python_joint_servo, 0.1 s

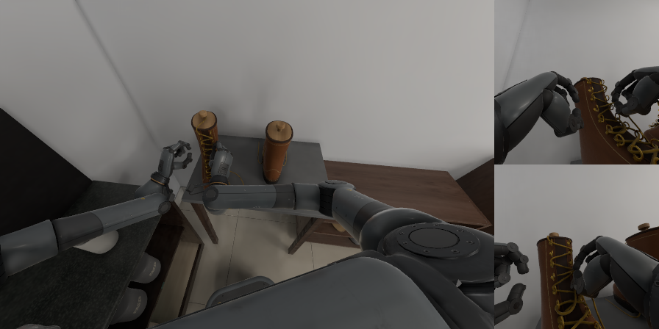R joints 39 28 -68 103 123 92 -49, 610 -21 170, 95 12 -28, 29 -62 73, 0, tips 17 39 108, 24 52 110, 6 45 65, -13 42 58. L joints 50 55 -87 93 79 58 9, 629 71 171, 53 -82 -21, -40 -2 -92, 3, tips 17 -32 107, 25 -60 109, 6 -44 75, -13 -40 67. Torso joints 633. Base. Camera 125 -21 629, 62 -17 -76, -27 -96 0
right.servo_j([0.678, 0.488, -1.181, 1.795, 2.155, 1.599, -0.863])
right.gripper.move(0.000)
right.move_thumb(0.017, 0.039, 0.108)
right.move_index(0.024, 0.052, 0.110)
right.move_middle(0.006, 0.045, 0.065)
right.move_ring(-0.013, 0.042, 0.058)
left.servo_j([0.876, 0.953, -1.527, 1.627, 1.387, 1.005, 0.164])
left.gripper.move(0.003)
left.move_thumb(0.017, -0.032, 0.107)
left.move_index(0.025, -0.060, 0.109)
left.move_middle(0.006, -0.044, 0.075)
left.move_ring(-0.013, -0.040, 0.067)
torso.move(0.633)
base.move(0.000, 0.000, 0.000)

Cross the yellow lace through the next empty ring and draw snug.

right.servo_j([0.683, 0.454, -1.181, 1.765, 2.139, 1.628, -0.882])
right.move_thumb(0.018, 0.044, 0.106)
right.move_index(0.024, 0.047, 0.107)
left.servo_j([0.849, 0.941, -1.500, 1.642, 1.400, 1.021, 0.009])
left.move_thumb(0.018, -0.032, 0.108)
